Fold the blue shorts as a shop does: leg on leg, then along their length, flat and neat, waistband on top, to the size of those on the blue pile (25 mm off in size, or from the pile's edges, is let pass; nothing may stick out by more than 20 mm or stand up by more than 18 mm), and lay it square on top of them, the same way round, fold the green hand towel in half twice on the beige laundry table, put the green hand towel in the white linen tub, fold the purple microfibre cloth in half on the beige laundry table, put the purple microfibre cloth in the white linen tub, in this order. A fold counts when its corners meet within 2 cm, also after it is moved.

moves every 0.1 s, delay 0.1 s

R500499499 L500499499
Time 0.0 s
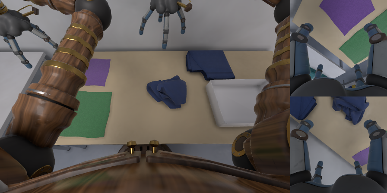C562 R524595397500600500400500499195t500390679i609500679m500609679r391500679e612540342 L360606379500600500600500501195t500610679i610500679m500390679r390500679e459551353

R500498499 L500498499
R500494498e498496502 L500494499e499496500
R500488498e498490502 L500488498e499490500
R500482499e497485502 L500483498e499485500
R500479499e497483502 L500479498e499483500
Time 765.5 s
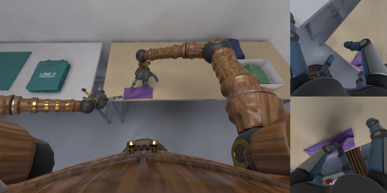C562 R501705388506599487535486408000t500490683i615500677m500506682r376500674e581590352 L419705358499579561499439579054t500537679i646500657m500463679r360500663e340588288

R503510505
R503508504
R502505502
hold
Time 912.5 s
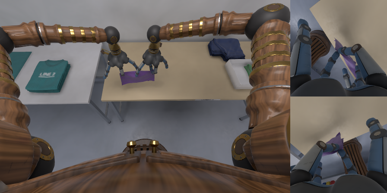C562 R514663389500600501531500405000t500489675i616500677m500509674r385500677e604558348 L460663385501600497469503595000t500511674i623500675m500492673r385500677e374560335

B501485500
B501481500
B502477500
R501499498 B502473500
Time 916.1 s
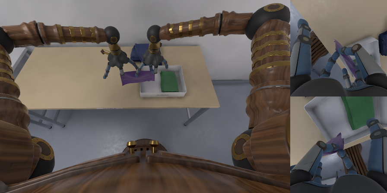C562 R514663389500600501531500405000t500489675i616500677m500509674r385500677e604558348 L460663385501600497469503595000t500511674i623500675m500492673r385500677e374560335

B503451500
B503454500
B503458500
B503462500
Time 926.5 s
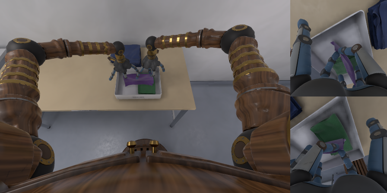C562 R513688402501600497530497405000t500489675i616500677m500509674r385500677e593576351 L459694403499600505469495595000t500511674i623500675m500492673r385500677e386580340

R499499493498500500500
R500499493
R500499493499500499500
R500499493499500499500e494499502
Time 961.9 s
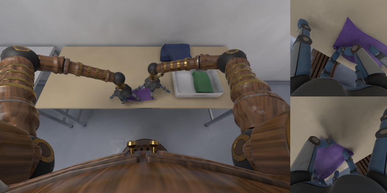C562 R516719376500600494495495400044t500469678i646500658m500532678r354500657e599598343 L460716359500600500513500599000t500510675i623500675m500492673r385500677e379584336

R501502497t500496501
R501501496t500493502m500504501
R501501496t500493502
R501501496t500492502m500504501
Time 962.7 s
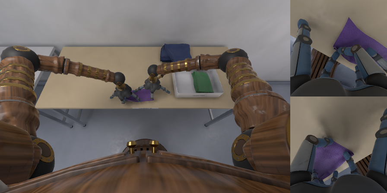C562 R516719375500600497495497400056t500462678i646500658m500538679r354500657e600596344 L460716359500600500513500599000t500510675i623500675m500492673r385500677e379584336

R501502496t500489501m500505500
R501502496t500490501
R501500497t500489501m500503500
R501498497498500500500t500490501m500504500
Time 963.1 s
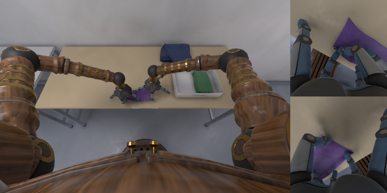C562 R516719374500600497495497400068t500455678i646500658m500543679r354500657e600597344 L460716359500600500513500599000t500510675i623500675m500492673r385500677e379584336

R501496497
R501494497t500497501
R500492498t500504499m500493499r501500501
R500491498501500500500t500512497i496500504m500485496r505500504
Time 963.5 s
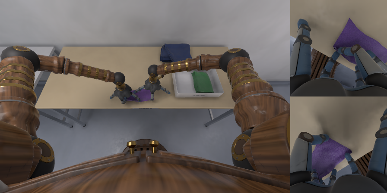C562 R516718372500600496495496400081t500445679i646500658m500546679r354500657e601596343 L460716359500600500513500599000t500510675i623500675m500492673r385500677e379584336

R500493498t500517494i492500507m500479492r507500506
R500495499501500500500t500502501i501500499m500507502r499500499
Rr496500496
Ri505500496
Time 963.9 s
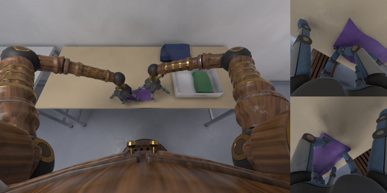C562 R516715372500600497495497400053t500459676i641500662m500532674r358500661e602594343 L460716359500600500513500599000t500510675i623500675m500492673r385500677e379584336

Ri503500497m500506501
hold
hold
hold
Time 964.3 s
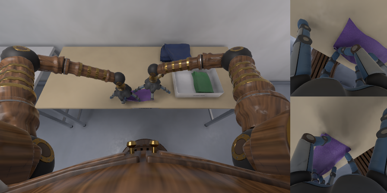C562 R516715372500600497495497400073t500453679i645500658m500546679r354500657e602594343 L460716359500600500513500599000t500510675i623500675m500492673r385500677e379584336

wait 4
R500499497501500500500t500503500m500498500 L500499499500501500500
R500498496501501500500t500504499i499500501m500495499r501500501
R500498495501502500500t500502500i501500500m500498500r499500500 L501499499500501500500
R500498494t500502499i500500501m500498499r500500501 L501499499500502500500
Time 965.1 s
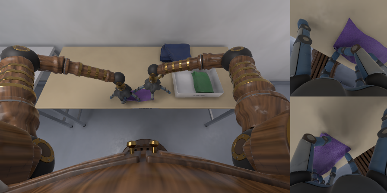C562 R516715372500600498494498400069t500456679i646500658m500545679r354500657e602594343 L460716359500600500514500599000t500510675i623500675m500492673r385500677e379584336

R500498493500502500500t500506498i497500503m500492497r504500503 L500499499500502500500
R500498493t500504500i499500500m500496500r501500501 L500500499500502500500
R500498492501502500500i501500499 L500500499500502500500
R500498491501503499500t500502501m500499502 L500499499500502500500
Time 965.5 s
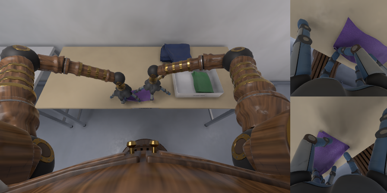C562 R515714369500600498492498400058t500460678i645500659m500539677r358500662e603594343 L460716359501600500517500599000t500510675i623500675m500492673r385500677e379584336

R500499491500503499500t500504501m500497501 L500499499501503500500
R499499491500502500500t500504500m500496500 L500499499501503500500
R499500491501502500500t500505500m500495500 L500499499500503500500
R500500492501502500500t500505500m500495500
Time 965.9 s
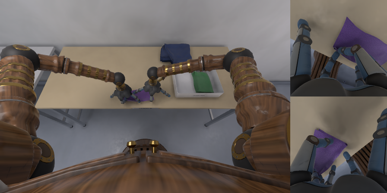C562 R515714366501600499487499401053t500464679i643500660m500537679r355500658e604595342 L460716359501600500521500598000t500510675i623500675m500492673r385500677e379583336

R500501492500503500500t500505500m500495500 L500499500500501500500
R500501491500503500500t500505500m500495500 L500499500500501500500
R500502491500502500500t500505500m500495500
R500502492500502500500t500502499m500497499
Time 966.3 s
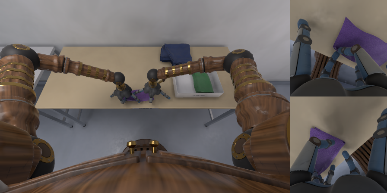C562 R515714363501600500483500401041t500470679i643500660m500531679r354500658e604596341 L460716359501600500523500597000t500510675i623500675m500492673r385500677e379583337

R500502493500502500500t500506497i501500499m500490496r502500501
R500501494t500503500i503500497m500496500r500500499e498500501
R499501495501501500500t500503499i502500498m500496498r500500499
R499500496501501500500t500507497i499500500m500490495r501500500
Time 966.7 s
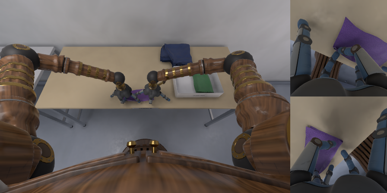C562 R515715360501600500481500402028t500476677i642500661m500524677r358500662e605597341 L460716359501600500523500597000t500510675i623500675m500492673r385500677e379583337

R500500497500501500500t500499501i504500496m500501501r495500495
Rt500502500i503500497m500496499r495500496
Rt500506497i501500499m500491496r498500498
Rt500499501i506500494m500502502r494500494
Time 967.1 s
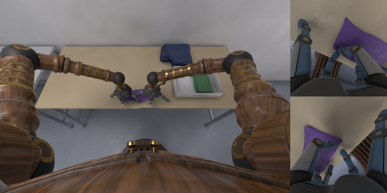C562 R514716359501600500480501402023t500478677i639500663m500521676r361500663e605597341 L460716359501600500523500597000t500510675i623500675m500492673r385500677e380583337

Rt500495503m500508504r495500495
Ri504500496m500509505
hold
hold
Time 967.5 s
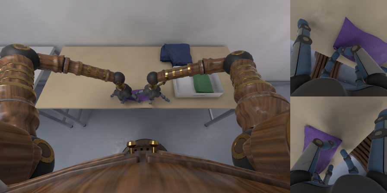C562 R514716359501600500480501402026t500477678i639500664m500523678r355500658e605597341 L460716359501600500523500597000t500510675i623500675m500492673r385500677e380583337

Ri505500496
Ri506500495
Ri505500496
Ri505500496
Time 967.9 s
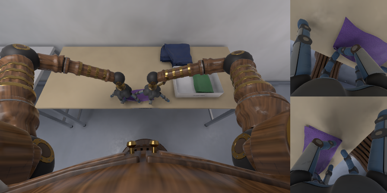C562 R514716359501600500480501402028t500476679i639500663m500524679r355500658e605597341 L460716359501600500523500597000t500510675i623500675m500492673r385500677e380583337

Ri505500496
Ri505500496
R500500499
R500502499
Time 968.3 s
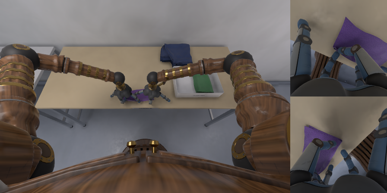C562 R514716359501600500480501402028t500476679i644500659m500524679r355500658e605597341 L460716359501600500523500597000t500510675i623500675m500492673r385500677e380583337

R500505499499500500500i502500498
R500506499
R500506499
R501505499
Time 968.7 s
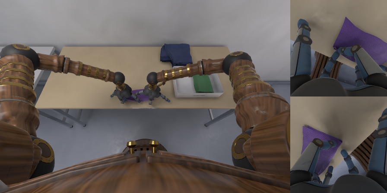C562 R514718359501600499480499402028t500476679i644500659m500524679r355500658e604599341 L460716359501600500523500597000t500510675i623500675m500492673r385500677e380583337

R501504499
R500503499
hold
Rt500498501
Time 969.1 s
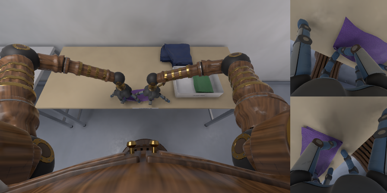C562 R514719359501600500480500402027t500477678i644500659m500524679r355500658e603600341 L460716359501600500523500597000t500510675i623500675m500492673r385500677e380583337

Rt500500501i502500498m500498500
Rt500502499i501500499m500494497r501500501
R501503498t500500501i502500498m500498500r499500500
Rt500499500m500498499
Rt500503499i500500499m500492497r504500504
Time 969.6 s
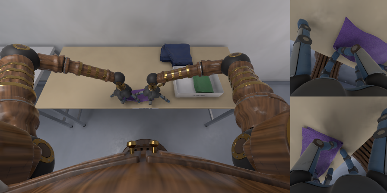C562 R514720360501600500480500402021t500480677i643500660m500521678r354500657e603600341 L460716359501600500523500597000t500510675i623500675m500492673r385500677e380583337

Rt500498501i503500497m500501500r501500500
Rt500501500i502500498m500495498r501500501
Rt500497503i505500495m500503503r498500498
Rt500498501m500499500r497500497
Rt500504499i502500498m500492496r501500500
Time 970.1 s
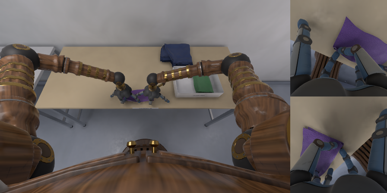C562 R514720359501600500480500402016t500482676i641500662m500517677r357500660e604600341 L460716359501600500523500597000t500510675i623500675m500492673r385500677e380583337

Rt500500502i505500495m500500501r497500497
Rt500499501i505500495m500499500r496500497
Rt500502499i502500498m500492496r498500498
R500502498t500508495i498500501m500483490r504500503
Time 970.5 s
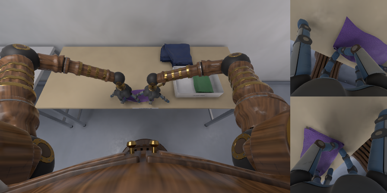C562 R514720359501600500480500402011t500484676i640500663m500516677r358500662e604600341 L460716359501600500523500597000t500510675i623500675m500492673r385500677e380583337

Ri495500504r508500506
Ri496500503r508500506
Ri497500502r508500506
Rr508500505
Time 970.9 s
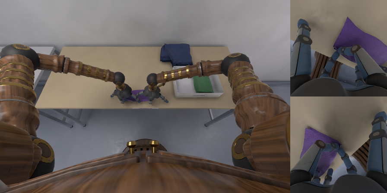C562 R514720359501600500480500402000t500488674i632500669m500507673r364500666e603600341 L460716359501600500523500597000t500510675i623500675m500492673r385500677e380583337

Ri499500500r508500505
Ri501500499r508500505
Rr508500505
Rr506500503
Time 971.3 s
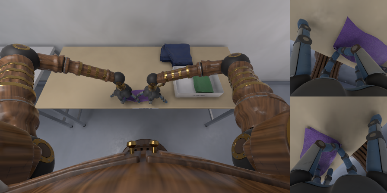C562 R514720359501600499480500402000t500488674i625500674m500507673r374500672e603600341 L460716359501600500523500597000t500510675i623500675m500492673r385500677e380583337

hold
hold
Rr503500501
Rr504500502
Rr504500502
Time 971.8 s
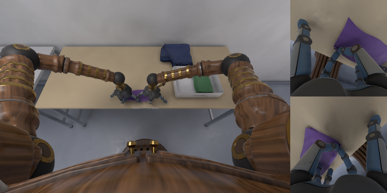C562 R514720359501600499480500402000t500488674i624500674m500507673r380500675e603600340 L460716359501600500523500597000t500510675i623500675m500492673r385500677e380583337

Rr504500502
hold
R500500499500500500500
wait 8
R501499499
R501498499
R500497499
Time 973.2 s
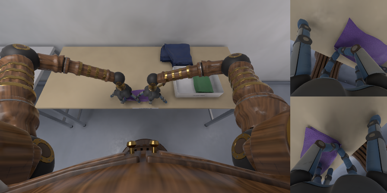C562 R514720359500600500480500402000t500488674i624500674m500507673r383500676e604600340 L460716359501600500523500597000t500510675i623500675m500492673r385500677e380583337

R500496499
R500495499
R500494499
R500494500
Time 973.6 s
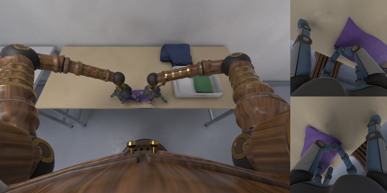C562 R514719359501600499480500402000t500488674i624500674m500507673r384500677e604599340 L460716359501600500523500597000t500510675i623500675m500492673r385500677e380583337

R501494500
R501495500
R500497500
R500498499
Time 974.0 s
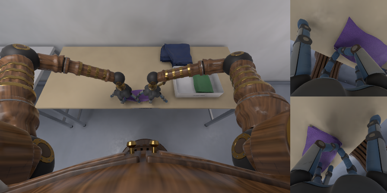C562 R514717359501600499480500402000t500488674i624500674m500507673r384500677e605598341 L460716359501600500523500597000t500510675i623500675m500492673r385500677e380583337

hold
hold
R500496500500502500500 L501496500
R500492502501504500500 L501492501
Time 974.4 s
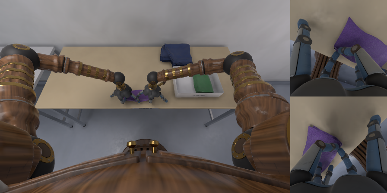C562 R514716359501600499480500402000t500488674i624500674m500507673r384500677e605598341 L460716359501600500523500597000t500510675i623500675m500492673r385500677e380583337

R500490503 L500489502
R500488503 L500488503
R500486505 L500486504e503489504
R500484506 L500484506
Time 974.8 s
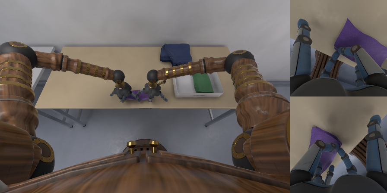C562 R514712361501600500476500403000t500488674i624500674m500507673r384500677e605596341 L460712360501600500523500597000t500510675i623500675m500492673r385500677e379580337

R501482507 L500483507
R501482508 L500482508
R500481509e498487505 L500481509
R499480511e496486506 L500480511
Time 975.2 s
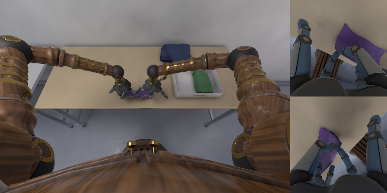C562 R514705364501600500476500403000t500488674i624500674m500507673r384500677e606592342 L460704364501600500523500597000t500510675i623500675m500492673r385500677e379574338

R499480513 L500480512
R500480514 L499480513
R500479514 L500480514
R500480514 L500479515
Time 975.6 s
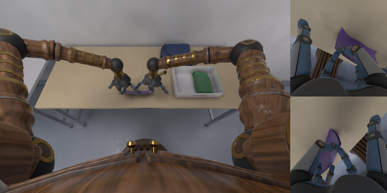C562 R514696370501600500476500403000t500488674i624500674m500507673r384500677e606586344 L460696369501600500523500597000t500510675i623500675m500492673r385500677e378568338

R500479514 L501479514e505487504
R500478513e497487504 L500479512
R500478512e496486504 L500478511
R500478511 L499477510
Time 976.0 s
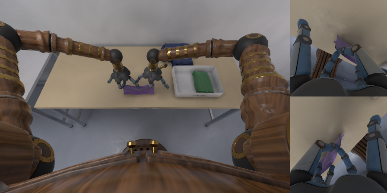C562 R514686376501600500476500403000t500488674i624500674m500507673r384500677e606580345 L460686376501600500523500597000t500510675i623500675m500492673r385500677e379561339

R499479508 L499479509
R500478508 L500479509
R500480508 L501480507
R500481507 L500480506
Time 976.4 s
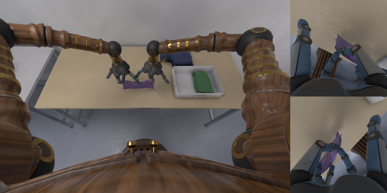C562 R514678381501600500476500403000t500488674i624500674m500507673r384500677e607575346 L460677381501600500523500597000t500510675i623500675m500492673r385500677e379556338

R500482506 L500481506
R500482505e498489502 L500483505
R500484504 L501485504
R500486503 L500487503
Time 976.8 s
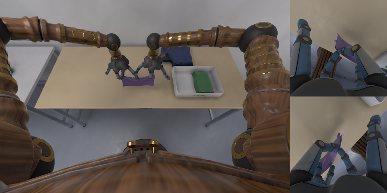C562 R514670384500600500476500403000t500488674i624500674m500507673r384500677e606570346 L460669384501600500523500597000t500510675i623500675m500492673r385500677e378552337

R501489502 L500489502e504494502
R500491502 L500491501
R500495501 L501494500
hold
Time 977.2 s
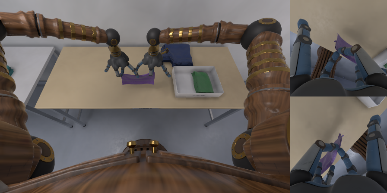C562 R514665386501600500476500403000t500488674i624500674m500507673r384500677e606567347 L460665385501600500523500597000t500510675i623500675m500492673r385500677e378549337

hold
hold
hold
hold
